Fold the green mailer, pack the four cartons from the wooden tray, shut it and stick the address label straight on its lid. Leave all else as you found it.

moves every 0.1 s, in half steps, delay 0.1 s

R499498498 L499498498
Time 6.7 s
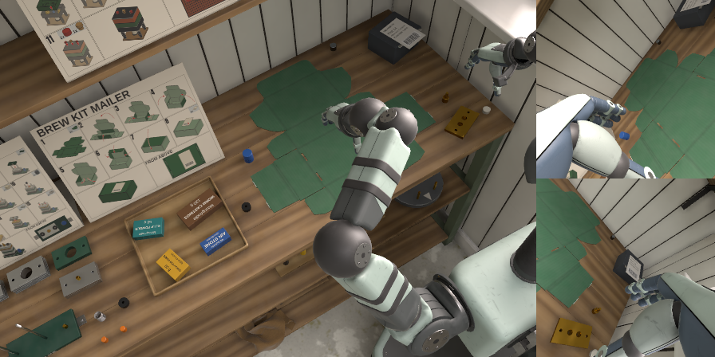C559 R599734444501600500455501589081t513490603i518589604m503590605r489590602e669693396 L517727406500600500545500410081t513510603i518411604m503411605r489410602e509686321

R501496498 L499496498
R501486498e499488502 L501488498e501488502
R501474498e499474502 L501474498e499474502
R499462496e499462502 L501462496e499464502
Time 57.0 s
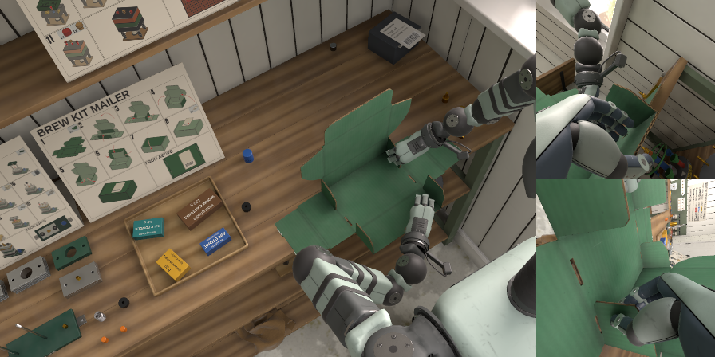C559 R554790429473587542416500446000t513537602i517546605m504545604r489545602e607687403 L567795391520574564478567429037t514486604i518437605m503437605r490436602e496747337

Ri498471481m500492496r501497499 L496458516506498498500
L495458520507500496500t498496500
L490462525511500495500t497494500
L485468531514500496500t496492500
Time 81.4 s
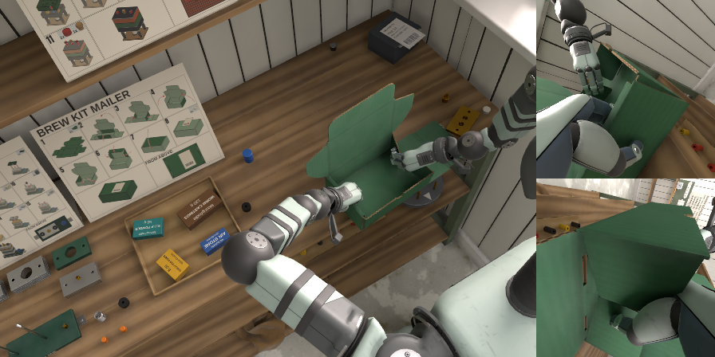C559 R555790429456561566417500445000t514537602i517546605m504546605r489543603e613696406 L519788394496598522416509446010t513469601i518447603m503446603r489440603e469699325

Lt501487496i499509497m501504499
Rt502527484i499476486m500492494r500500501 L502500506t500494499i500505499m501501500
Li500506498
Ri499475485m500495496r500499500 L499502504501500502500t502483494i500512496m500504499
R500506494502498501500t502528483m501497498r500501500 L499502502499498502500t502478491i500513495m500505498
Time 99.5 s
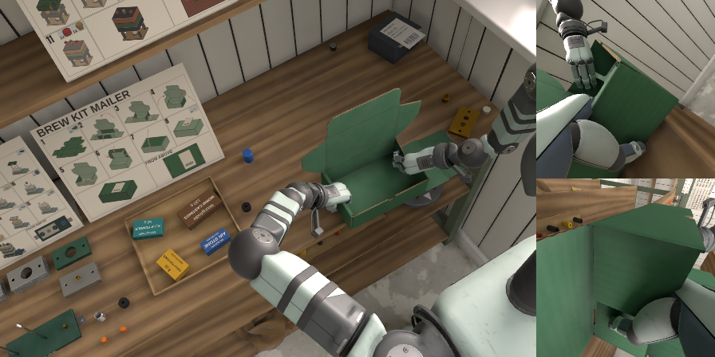C559 R557791427466564569410500456000t513534604i519544605m504545605r490543602e613694406 L513794396504599513410509457005t513470604i517453604m503453604r490453602e471704328

B500524500
R496506493499500498500 B500538500
B500546500
B500547500
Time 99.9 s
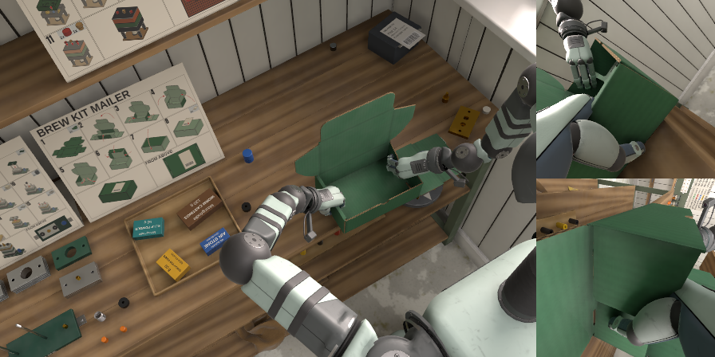C559 R550791423466564569410499456000t513534604i519545605m504545605r490543602e604694401 L507793392503599512410508457005t513470604i517453604m503452604r490453602e463704323

B501541500
B501528500
B500512500
R514506505
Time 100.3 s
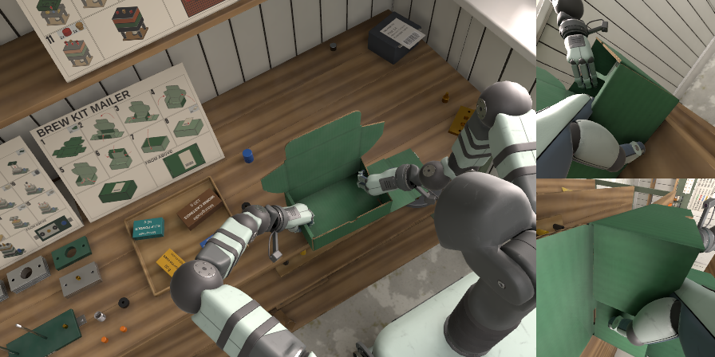C559 R532791413467564569410501456000t513534604i519545605m504545605r490543602e589695393 L488794382505599513410510457005t513470604i517453604m503452604r490453602e447704315

Rt502518492m500498499r501497499
hold
hold
hold
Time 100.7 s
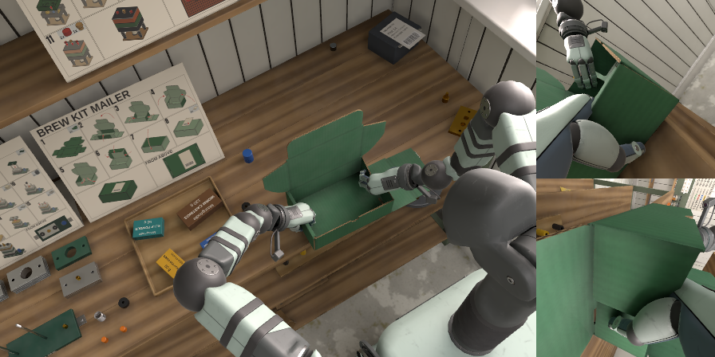C559 R534791414466564569410500456000t513534604i519544605m504545604r490543603e589694392 L490793382504599513410509457005t513471604i517454604m503453604r490453602e447704314

hold
hold
hold
R501496498500500500500t501510496i498494497m500499499r500499499 L501498498500500500500t500491497i500503499m500502500r500502499
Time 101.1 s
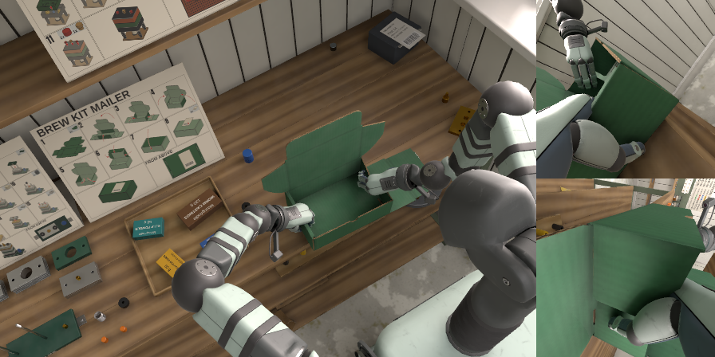C559 R533791413466564569410500456000t513534604i519545605m504545604r490543603e589694392 L490794382504599513410509457005t513470604i517453604m503453604r490453602e447704314

Rt501500500i500500501m500499500r500499500 Lt500499500i500500501m500500501r500500501
Rt500499500i500501500m500501500r500501500 Lt500501500i500499500m500499500r500499500
R499498498
Rt499500500i500501499m500502500r500501500 Lt500500499i500499499m500499499r500499499
